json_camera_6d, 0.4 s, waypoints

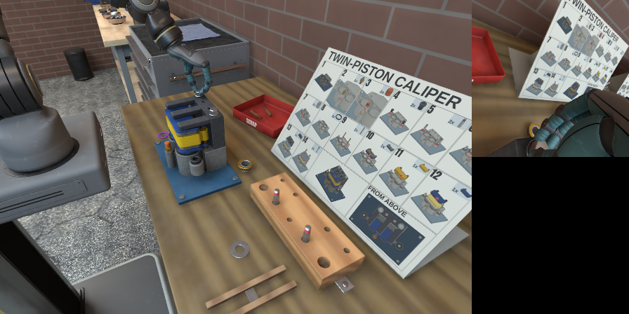R -93 -172 669, 3 79 62, 93 21 -31, 8, tips 15 28 105, 20 48 105, 6 50 105. Base. Camera 457, -3 -79 -62
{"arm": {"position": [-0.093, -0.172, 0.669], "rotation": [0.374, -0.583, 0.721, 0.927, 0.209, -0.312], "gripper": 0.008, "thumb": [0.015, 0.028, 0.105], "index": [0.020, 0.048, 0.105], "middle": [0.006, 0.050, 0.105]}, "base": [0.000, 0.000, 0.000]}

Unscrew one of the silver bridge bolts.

{"arm": {"position": [-0.094, -0.169, 0.670], "rotation": [-0.390, -0.562, 0.730, 0.920, -0.262, 0.290], "gripper": 0.000, "thumb": [0.014, 0.046, 0.098], "index": [0.019, 0.043, 0.103], "middle": [0.004, 0.043, 0.102]}, "base": [0.000, 0.000, 0.000]}
